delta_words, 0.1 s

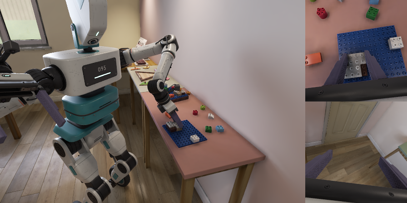R -280 236 339, 66 56 -49, -38 -31 -87, 128. L 133 510 776, 47 87 17, 35 0 -94, 47. Base. Camera 554, 0 44 90, 100 0 0

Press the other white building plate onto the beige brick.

R right 0 L right 0 open 10 B500500500
